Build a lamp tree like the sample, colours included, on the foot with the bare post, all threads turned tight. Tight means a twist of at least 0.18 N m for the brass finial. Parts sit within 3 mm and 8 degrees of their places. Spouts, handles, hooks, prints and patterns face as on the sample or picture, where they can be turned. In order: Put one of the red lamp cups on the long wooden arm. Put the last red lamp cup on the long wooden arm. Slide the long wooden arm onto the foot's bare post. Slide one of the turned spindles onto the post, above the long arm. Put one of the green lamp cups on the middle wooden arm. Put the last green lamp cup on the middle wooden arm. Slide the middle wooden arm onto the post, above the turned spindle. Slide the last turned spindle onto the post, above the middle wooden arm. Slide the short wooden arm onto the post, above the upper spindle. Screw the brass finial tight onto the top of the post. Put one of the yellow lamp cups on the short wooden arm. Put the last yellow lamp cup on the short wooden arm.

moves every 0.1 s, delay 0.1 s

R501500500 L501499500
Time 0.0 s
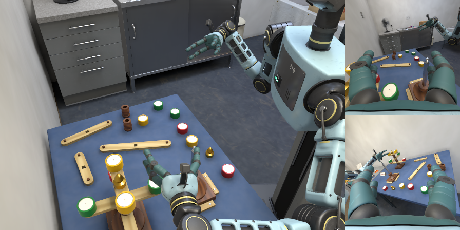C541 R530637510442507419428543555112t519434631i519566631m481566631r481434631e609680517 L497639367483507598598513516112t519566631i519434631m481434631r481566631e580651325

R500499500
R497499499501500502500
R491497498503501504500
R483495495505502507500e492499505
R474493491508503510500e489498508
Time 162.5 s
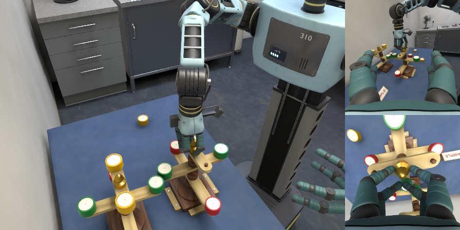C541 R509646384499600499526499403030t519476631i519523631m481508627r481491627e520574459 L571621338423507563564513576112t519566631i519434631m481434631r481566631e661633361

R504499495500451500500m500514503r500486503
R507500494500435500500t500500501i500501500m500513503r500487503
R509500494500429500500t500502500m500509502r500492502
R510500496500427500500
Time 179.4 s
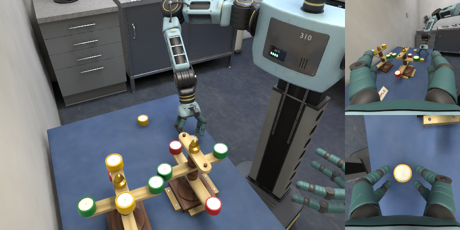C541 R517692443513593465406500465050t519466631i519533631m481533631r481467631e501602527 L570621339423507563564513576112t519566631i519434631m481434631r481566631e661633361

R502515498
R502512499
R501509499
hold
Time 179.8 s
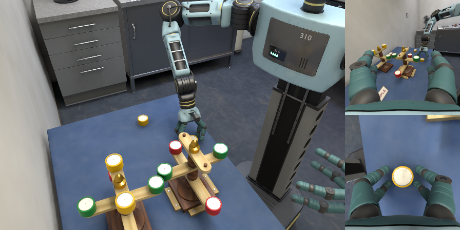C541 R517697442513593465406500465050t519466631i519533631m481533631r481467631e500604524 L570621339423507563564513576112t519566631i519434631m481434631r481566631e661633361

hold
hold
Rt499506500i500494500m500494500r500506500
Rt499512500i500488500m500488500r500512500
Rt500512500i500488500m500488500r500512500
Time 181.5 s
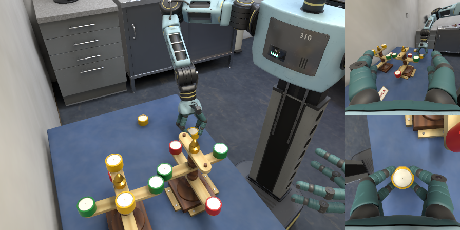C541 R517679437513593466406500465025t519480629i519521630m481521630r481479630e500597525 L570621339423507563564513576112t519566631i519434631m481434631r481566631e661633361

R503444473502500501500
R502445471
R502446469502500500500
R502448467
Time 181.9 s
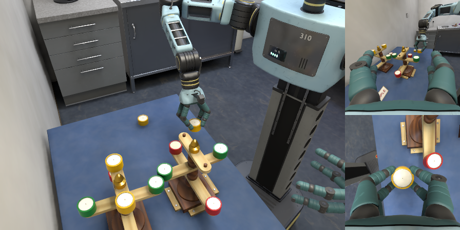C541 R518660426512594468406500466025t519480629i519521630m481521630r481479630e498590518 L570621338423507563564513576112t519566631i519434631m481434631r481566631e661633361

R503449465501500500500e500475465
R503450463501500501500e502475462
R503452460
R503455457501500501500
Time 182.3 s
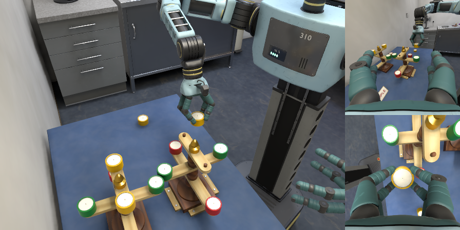C541 R518642413511595470406500465025t519480629i519521630m481521630r481479630e499582505 L570621338423507563564513576112t519566631i519434631m481434631r481566631e661633361

R503460454
R503464451501500500500
R503472448
R503480445500500501500
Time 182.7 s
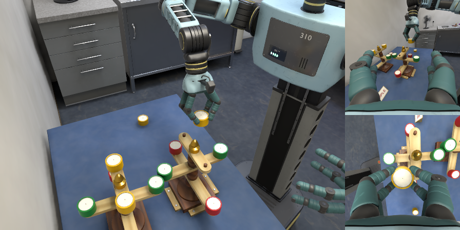C541 R519629396511595472406501465025t519480629i519521630m481521630r481479630e502577487 L571621338423507563564513576112t519566631i519434631m481434631r481566631e661633361

R503496443500500501500
R503511445500500501500
R502525455501500501500
R501532468
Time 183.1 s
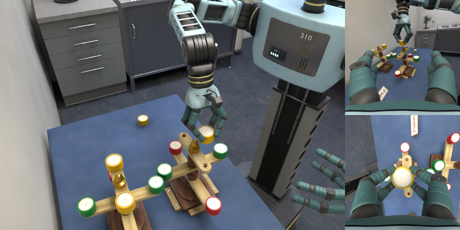C541 R520631376511596474406502465025t519480629i519521630m481521630r481479630e511580468 L571621338423507563564513576112t519566631i519434631m481434631r481566631e661633361

R500530481500500502500
R499524490
R499514497
R500506500500501501500
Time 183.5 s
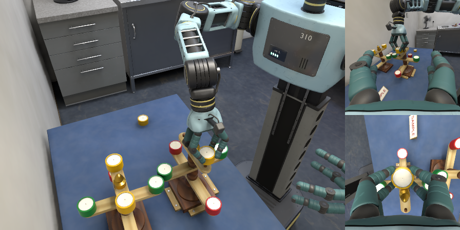C541 R520640370510596474406501465025t519480629i519521630m481521630r481479630e514584462 L571621338423507563564513576112t519566631i519434631m481434631r481566631e661633361

hold
hold
hold
Ri501458473m501458472r501542472
hold
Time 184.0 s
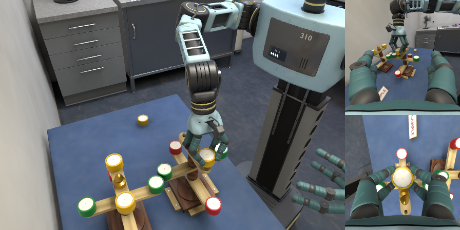C541 R520640370509596475406500466025t519480629i519521630m481521630r481479630e514584461 L571621338423507563564513576112t519566631i519434631m481434631r481566631e661633361

R499499503
hold
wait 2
R500502502498500500500
R501504501497500500500
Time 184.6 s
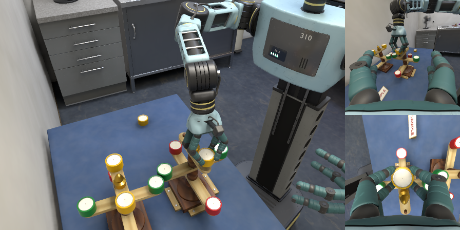C541 R519640370509596475406500466025t519480629i519521630m481521630r481479630e514584462 L571621338423507563564513576112t519566631i519434631m481434631r481566631e661633361

R501506502
R501506502
R500506502
R500505501
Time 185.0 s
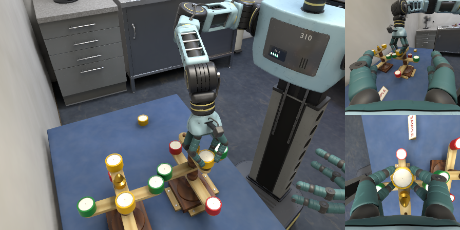C541 R520642370509596472406499466025t519480629i519521630m481521630r481479630e513586463 L571621338423507563564513576112t519566631i519434631m481434631r481566631e661633361

R500505501
R500505502
R500506502
R500507502
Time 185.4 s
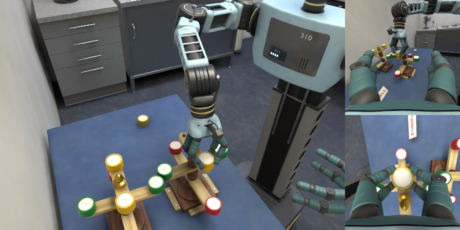C541 R520644370509596472406499466025t519480629i519521630m481521630r481479630e513586462 L571621338423507563564513576112t519566631i519434631m481434631r481566631e661633361

R500508502e501503499
R500509502i501458473m501458472r501542472e501503499
R500509502i501458473m501458472r501542472e501503499
R500509502i501458473m501458472r501542472e501504498
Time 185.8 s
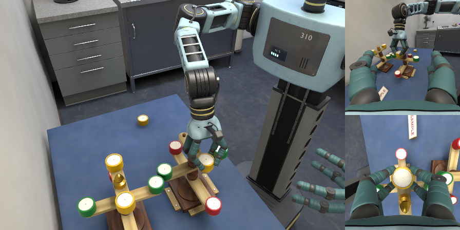C541 R520646370509595472406499466025t519480629i519521630m481521630r481479630e513587462 L571621338423507563564513576112t519566631i519434631m481434631r481566631e661633361

Ri501458473m501458472r501542472e501504499
hold
hold
R499508501
R499504502
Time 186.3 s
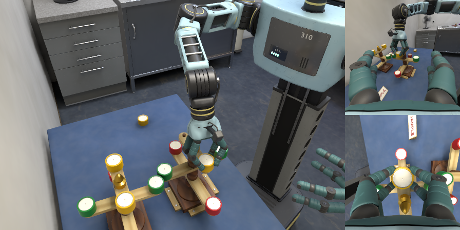C541 R520646370509595471406499466025t519480629i519521630m481521630r481480630e513587462 L571621339423507563564513576112t519566631i519434631m481434631r481566631e661633361

R499501502
R500500502
hold
R500500502
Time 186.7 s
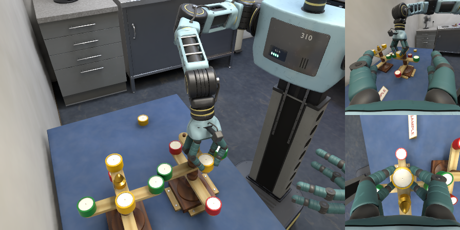C541 R520646370509596472406499466025t519480629i519521630m481521630r481479630e513586462 L571621338423507563564513576112t519566631i519434631m481434631r481566631e661633361

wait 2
Rt500515495i500476490m500476490r500524490
Rt500499500i500499500m500499500r500499500
Rt500498500i500502500m500502500r500498500
Rt500496500i500504500m500504500r500496500
Rt500492500i500509500m500509500r500491500
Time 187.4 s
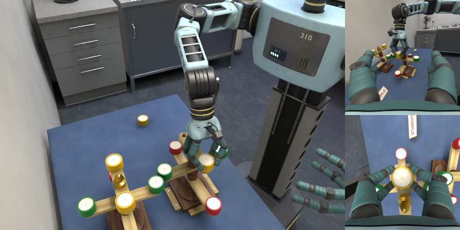C541 R520646370509596472406499466032t519476630i519524630m481523630r481476630e513586462 L571621338423507563564513576112t519566631i519434631m481434631r481566631e661633361

Rt499490501i500510500m500511500r500490500
Ri500508501m500508501
R500499502t499497501i500504501r500496501
R499495504
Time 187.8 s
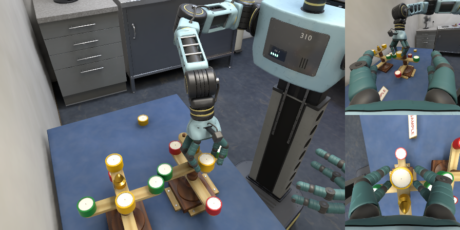C541 R520646370509596472406499466050t518467631i519533631m481533631r481467630e513586462 L571621338423507563564513576112t519566631i519434631m481434631r481566631e661633361

R498491507
R496485512
R493481518
R488478528500504500500
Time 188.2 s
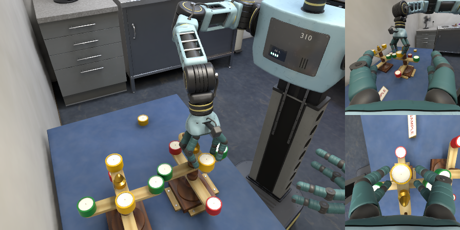C541 R518642373509596472406499466050t518467631i519533631m481533631r481467631e511584466 L571621338423507564564513576112t519566631i519434631m481434631r481566631e661633361

R483478537499508500500
R478482546499512500500
R475486553499513500500e480487551
R473493557500513499500e483489553
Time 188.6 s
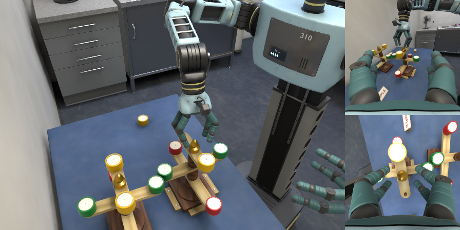C541 R511635388505595470403498477050t518467631i519533631m481533631r481467631e504579481 L571621338423507564564513576112t519566631i519434631m481434631r481566631e661633361

R472499558500513499500e486494554
R472505558500513499500e488502555
R472510557500514500500e491508554
R472514557501514500500e495510553
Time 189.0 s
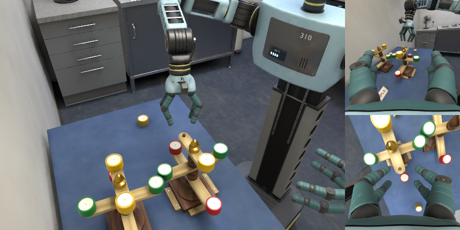C541 R502636407501595468400499493050t518467631i519533631m481533631r481467631e499578502 L571621338423507564564513576112t519566631i519434631m481434631r481566631e661632361

R472518556501513500500e499511551
R473522555501513500500
R473524554500513500500
R474527552500513500500
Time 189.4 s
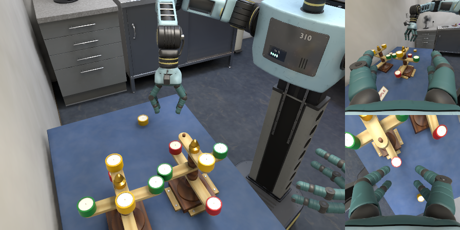C541 R492643426496595468400499509050t518467631i519533631m481533631r481467631e500583520 L571621338423507564564513576112t519566631i519434631m481434631r481566631e661633361

R475530551500513500500
R476533549500513500500
R477535548500514500500
R478536546500514500500
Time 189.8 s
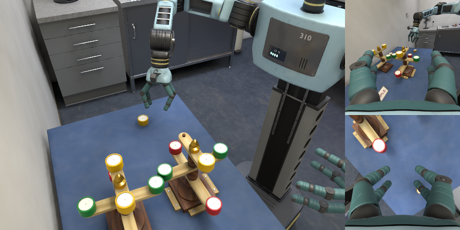C541 R483654444491594468403499525050t518467631i519533631m481533631r481467631e504591536 L570621339423507564564513576112t519566631i519434631m481434631r481566631e661633361

R479538546500513500500
R479539544500513500500
R479541543500513500500
R480543541500513500500
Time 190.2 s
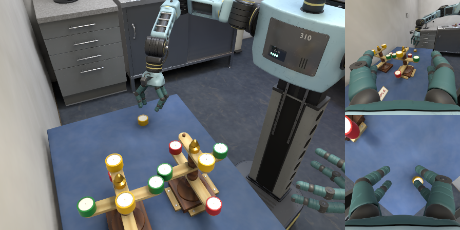C541 R476668459487594470408500540050t518467631i519533631m481533631r481467631e510596545 L570621339423507563564513576112t519566631i519434631m481434631r481566631e661633361

R481544540500513501500
R483541536500513501500
R486537531500513501500
R490529523499513500500
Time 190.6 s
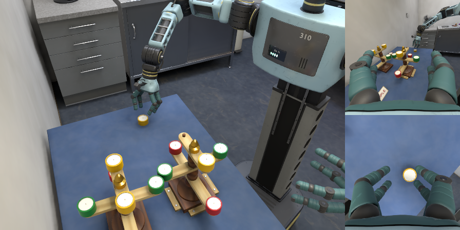C541 R469683472482594472416500554050t518467631i519533631m481533631r481467631e513599549 L570621339423507563564513576112t519566631i519434631m481434631r481566631e661633361

R493521517499513500500
R497511509
R499504504500504501500
hold
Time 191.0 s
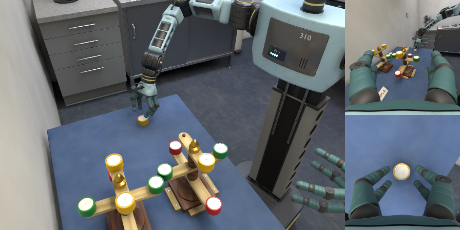C541 R467689477479594473423501563050t518467631i519533631m481533631r481467631e513600549 L570621339423507563564513576112t519566631i519434631m481434631r481566631e661633361

hold
hold
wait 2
R502499499
hold
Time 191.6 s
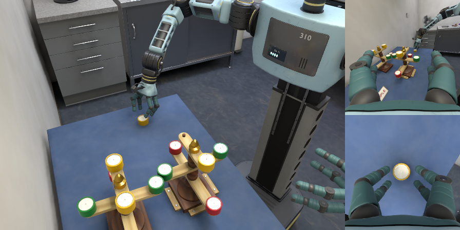C541 R467688476478594473423500563050t518467631i519533631m481533631r481467631e513600549 L570621339423507563564513576112t519566631i519434631m481434631r481566631e661633361

hold
hold
R500508499500501500500
R499516497
R499522497
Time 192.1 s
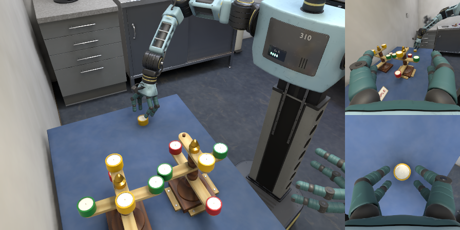C541 R467690476478594474423500564050t518467631i519533631m481533631r481467631e511600548 L570621339423507563564513576112t519566631i519434631m481434631r481566631e661633361

R499521497
R500517499
R500511499
hold
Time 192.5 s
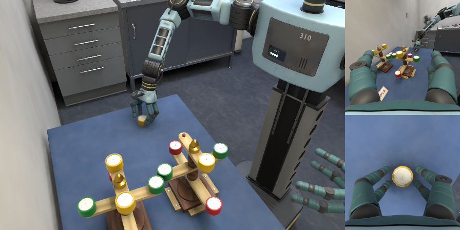C541 R467697475478594474423500564050t518467631i519533631m481533631r481467631e509601544 L570621339423507563564513576112t519566631i519434631m481434631r481566631e661633361

R500501500
hold
hold
Rt500512500i500488500m500488500r500512500
hold
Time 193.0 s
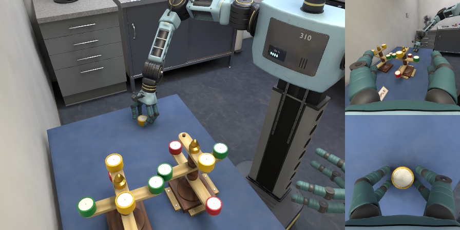C541 R466698475478594474423500564046t518470631i519532631m481532631r481468631e509601544 L570621339423507563564513576112t519566631i519434631m481434631r481566631e661633361

Rt500511500i500488500m500488500r500512500
Rt500504499i500493498m500493498r500507498
Rt500514495i500477491m500475490r500523491
Rt500525488i500462479m500460478r500538479
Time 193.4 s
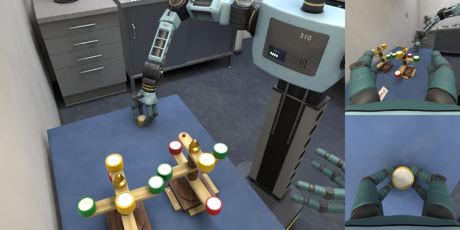C541 R466698475478594474423500564027t518478631i519522631m481523631r481478631e509601544 L570621339423507563564513576112t519566631i519434631m481434631r481566631e661633361

R501497500t500527487i500461478m500459476r500540477
R502493499t500525488i500464479r500539477
R503486496m500461477
R505478492t499523489
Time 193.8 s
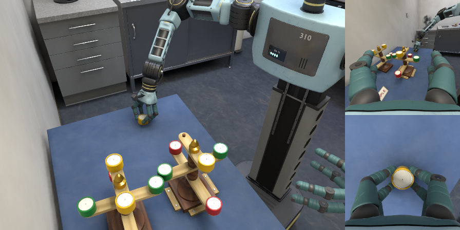C541 R467696474478594474423500564023t520481629i519520630m481521630r481479630e509601544 L570621339423507563564513576112t519566631i519434631m481434631r481566631e661633361

R509470485500499500500
R513462478501496499500
R516457472501493499500
R519454467501491499500
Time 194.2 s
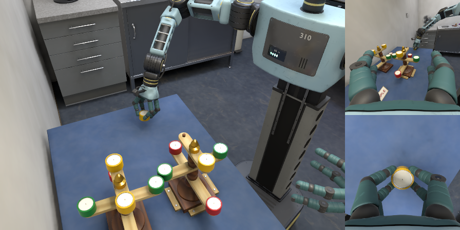C541 R470684467480594474421500561022t520481629i519520630m481521630r481479630e510599545 L570621339423507563564513576112t519566631i519434631m481434631r481566631e661633361

R521454464501491499500
R522455462502492499500
R523456460502492499500
R523458459501491499500
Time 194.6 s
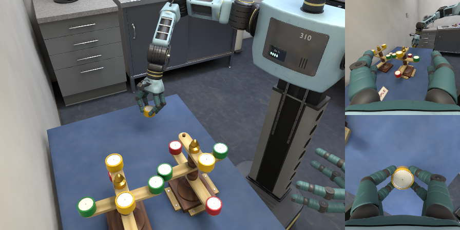C541 R478668454483595474415500553022t520481629i519520630m481521630r481479630e506596540 L570621339423507563564513576112t519566631i519434631m481434631r481566631e661633361

R523460458501491499500
R524461457501491499500
R525463456501491499500
R526465455501491499500
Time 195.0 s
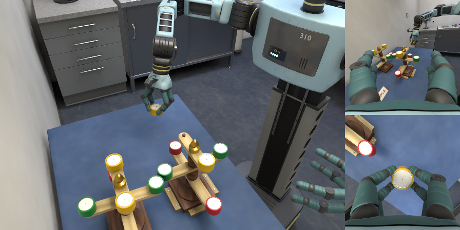C541 R486654438487596474410500543022t520481629i519520630m481521630r481479630e501592529 L570621339423507563564513576112t519566631i519434631m481434631r481566631e661633361

R527468453501491499500
R528471452501492500500i501464479m501461476r501539476
R529475450501492500500e496484448
R530479449501492499500e500484445
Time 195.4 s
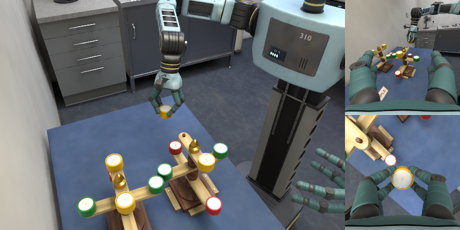C541 R495644421490596474406499534022t520481629i519520630m481521630r481479630e498586512 L570621339423507563564513576112t519566631i519434631m481434631r481566631e661633361

R529485451501491499500
R526491455500491499500
R521496464500491499500
R515500474500491499500i501464479m501461476r501539476
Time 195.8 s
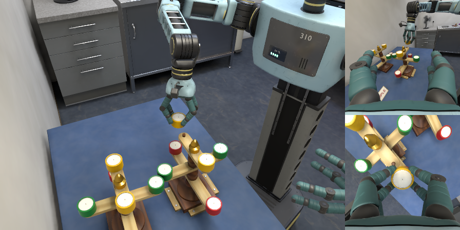C541 R504640404494597475403500523022t520481629i519520630m481521630r481479630e499583494 L571621338423507563564513576112t519566631i519434631m481434631r481566631e661633361

R509501485500493500500i501464479m501461476r501539476
R504501494500496500500i501464479m501461476r501539476
Ri501464479m501461476r501539476
Ri501464479m501461476r501539476
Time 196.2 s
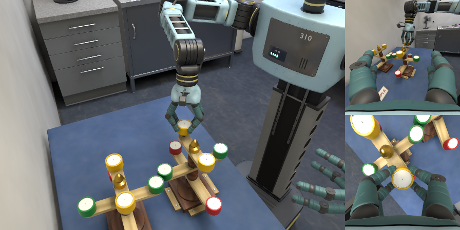C541 R507640400496597476401500517022t520481629i519520630m481521630r481479630e500584490 L571621338423507563564513576112t519566631i519434631m481434631r481566631e661633361

R500499502i502464479m502461476r502539476
Ri502464479m502461476r502539476
Ri502464479m502461476r502539476
Ri502464479m502461476r502539476
R500499503i502464479m502461476r502539476
Ri502464479m502461476r502539476
Ri502464479m502461476r502539476
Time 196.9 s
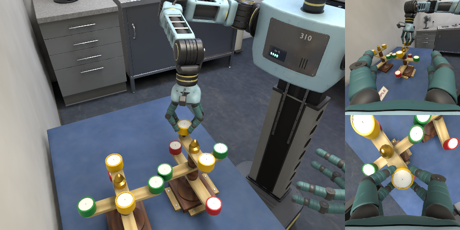C541 R507640400496597476401500517022t520481629i519520630m481521630r481479630e500583490 L571621338423507563564513576112t519566631i519434631m481434631r481566631e661633361

Ri502464479m502461476r502539476
Ri502464479m502461476r502539476
Rt498523490i502464480m502461476r502539476
R500500501i502464480m502461476r502539476
R499502500502500501500i502464480m502460476r502539476
R499505499503500501500i502464479m502460476r502539476
R500507499503500501500i502464480m502461476r502539476
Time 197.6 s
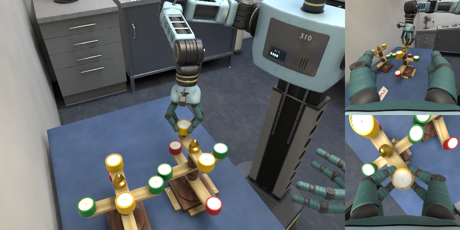C541 R506641400495597477401499517022t519481629i519520630m481521630r481479630e500584489 L571621338423507563564513576112t519566631i519434631m481434631r481566631e661633361

R500508500i502464480m502461476r502539476
R500507501i502464480m502461476r502539476
R500506502i502464480m502461476r502539476
R500506502i502464480m502461476r502539476
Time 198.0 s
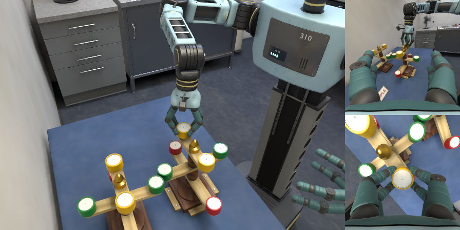C541 R506644399495598479401499517022t519481629i519520630m481521630r481479630e500584487 L571621338423507563564513576112t519566631i519434631m481434631r481566631e661633361

R500506502i503464480m502461476r502539476
R500507502i503464480m502461476r502539476
R500508502i503464480m502461476r502539476
R500509502i503464480m503461476r503539476
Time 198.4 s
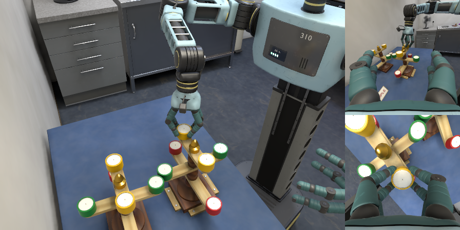C541 R506645399495598478401499517022t519481629i519520630m481521630r481479630e500585487 L571621338423507563564513576112t519566631i519434631m481434631r481566631e661633361

R499510502i503464480m503461476r503539476
R499509502i503464480m503461476r503539476
R499510502i503464480m503461476r503539476
Ri503464480m503460476r503539476
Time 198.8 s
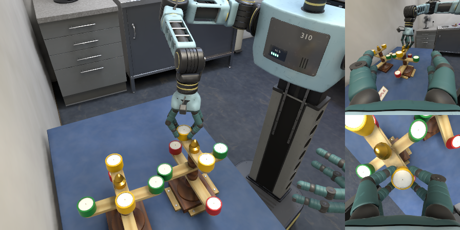C541 R506646400495597478401499517022t519481629i519520630m481521630r481479630e500586487 L571621339423507563564513576112t519566631i519434631m481434631r481566631e661633361

Rt499523489i500463478m500461477r500538477
hold
R499509501
R499505501t499524489i500462477m500460476r500539476
R499502501
R499501501
R500501502
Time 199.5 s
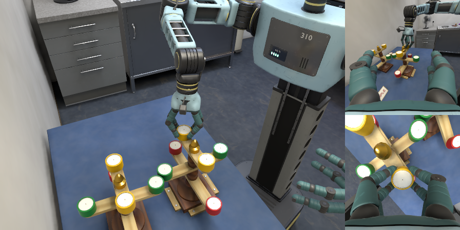C541 R506646399495598479401499517022t520481629i519520629m481521630r481479630e500586487 L571621338423507563564513576112t519566631i519434631m481434631r481566631e661633361

R500501502
hold
hold
R500499502
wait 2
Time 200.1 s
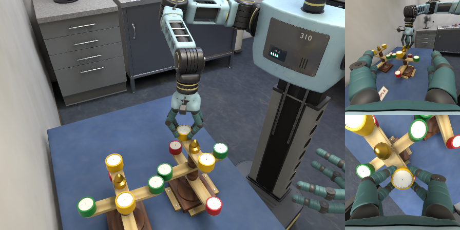C541 R506646399495598479401499517022t520481629i519520629m481521630r481479630e500586487 L571621338423507563564513576112t519566631i519434631m481434631r481566631e661633361

hold
R500501502t499515494i500475489m500474488r500526488
Rt500503499i500495499m500495499r500505499
Rt500498500i500502500m500502500r500498500
Rt500497500i500504500m500504500r500497500
Rt499492501i500508500m500508500r500492500
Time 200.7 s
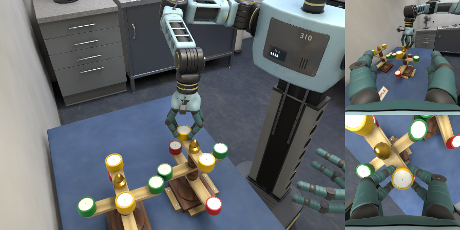C541 R506646400495598479401499517028t520478629i519523630m481524631r481476630e500586487 L571621338423507563564513576112t519566631i519434631m481434631r481566631e661633361

R500501501t499488501i500511500m500510500r500490500
Rt499488502i500510501r500490501
R500499502t499494501i500506501m500504500r500495500
R501496505i500502501
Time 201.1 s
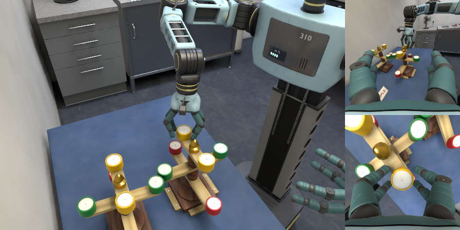C541 R506646399495598479401499517050t519466631i519533631m481533631r481467631e500586487 L571621338423507563564513576112t519566631i519434631m481434631r481566631e661633361

R502493509t500501500
R504487515
R506482520
R509477523
